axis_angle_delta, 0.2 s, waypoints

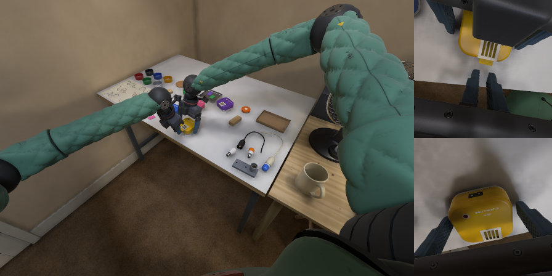R 789 -157 770, -12 23 -97, -88 -48 0, 102. L 749 -99 792, 12 -23 -97, -88 -48 0, 13. Camera 141 -29 1374, 65 -23 -73, -33 -94 0

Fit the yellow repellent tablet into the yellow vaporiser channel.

right position: 0.0 0.0 0.0
left position: -1.2 1.6 2.3; rotation: 0.60 0.69 -0.40 0.1; gripper: 5.3
